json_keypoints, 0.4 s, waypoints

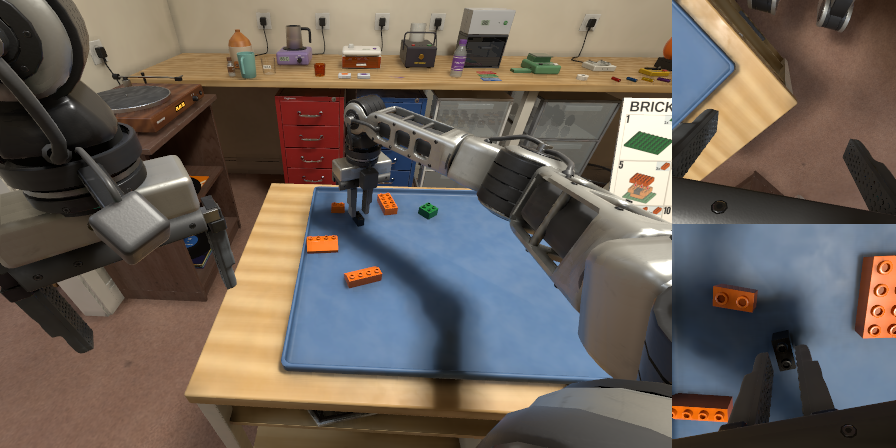R 547 -394 823, 0 1 -100, -21 -98 -1, 21. L 342 -9 997, 0 0 -100, 0 100 0, 110. Base. Camera 112 -47 1223, 65 -43 -62, -55 -84 0
{"right": {"points": [546.8, -394.5, 943.4, 551.3, -373.5, 823.5, 542.6, -413.9, 823.2]}, "left": {"points": [341.9, -9.1, 1117.2, 341.9, 55.9, 997.2, 341.9, -74.1, 997.2]}, "base": [0.0, 0.0, 0.000]}

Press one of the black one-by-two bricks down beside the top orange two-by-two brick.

{"right": {"points": [546.8, -395.1, 938.4, 551.3, -374.2, 818.6, 542.6, -414.6, 818.3]}, "left": {"points": [341.8, -9.1, 1117.2, 341.9, 55.9, 997.2, 341.9, -74.1, 997.2]}}
